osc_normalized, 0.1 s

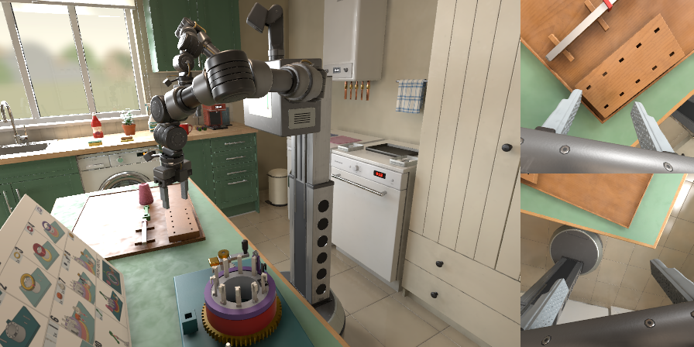R 372 -228 347, 0 0 -100, 50 -87 0, 110. L 536 208 127, 3 -13 -99, -85 -53 4, 66. Base. Camera 653 1111 482, -40 -87 -31, -90 43 -4

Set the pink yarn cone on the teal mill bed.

[0.000, 0.000, 0.000, 0.000, 0.000, 0.000, -1.00, 0.037, -0.164, -0.008, -0.017, -0.009, -0.038, -0.21, 0.000, 0.000, 0.000]
